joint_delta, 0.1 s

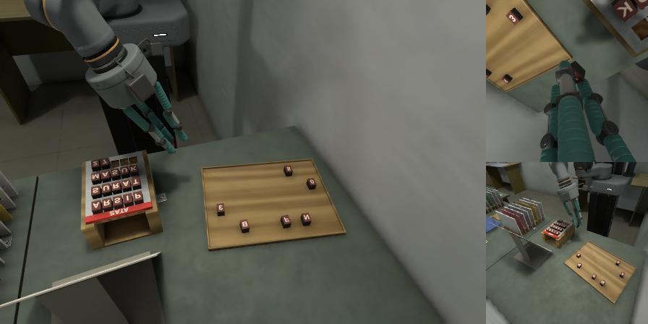R joints 32 -38 28 124 37 37 -39, 512 68 142, 5 40 -92, -9 -91 -40, 26. Torso joints 764. Camera 1000 28 562, -65 27 -71, 34 94 5

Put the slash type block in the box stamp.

R551524500500446537446495
